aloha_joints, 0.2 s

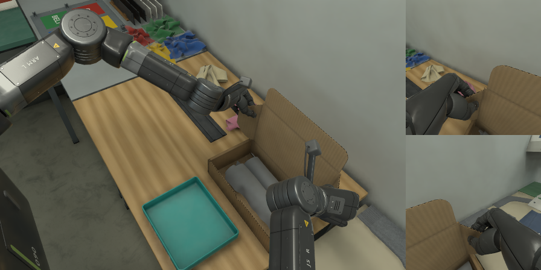R joints 71 36 -74 86 27 -69 120, 667 -194 191, 50 37 -79, 61 -79 2, 0, tips 15 43 122, 20 55 125, 4 56 124, -12 56 121, -28 55 109. L joints 100 23 -120 79 46 -53 145, 679 119 192, 47 -40 -79, -67 -75 -2, 0, tips 14 -43 122, 17 -55 124, 5 -55 123, -12 -54 121, -28 -55 109. Torso joints 378. Base. Camera 204 -342 841, 36 55 -76, 84 -54 0
[1.747, 0.394, -2.097, 1.386, 0.801, -0.926, 2.523, 0.00, 0.014, -0.043, 0.122, 0.017, -0.055, 0.124, 0.005, -0.055, 0.123, -0.012, -0.054, 0.121, -0.028, -0.055, 0.109, 1.242, 0.624, -1.297, 1.496, 0.468, -1.210, 2.101, 0.00, 0.015, 0.043, 0.122, 0.020, 0.055, 0.125, 0.004, 0.056, 0.124, -0.012, 0.056, 0.121, -0.028, 0.055, 0.109, 0.378, 0.000, 0.000, 0.000]

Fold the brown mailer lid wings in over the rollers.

[1.739, 0.356, -2.083, 1.376, 0.812, -1.030, 2.590, 0.00, 0.020, -0.068, 0.110, 0.020, -0.039, 0.117, 0.005, -0.051, 0.121, -0.012, -0.049, 0.119, -0.029, -0.054, 0.109, 1.239, 0.580, -1.294, 1.488, 0.425, -1.313, 2.183, 0.00, 0.019, 0.067, 0.110, 0.019, 0.039, 0.118, 0.004, 0.048, 0.120, -0.012, 0.053, 0.120, -0.026, 0.054, 0.109, 0.378, 0.000, 0.000, 0.000]
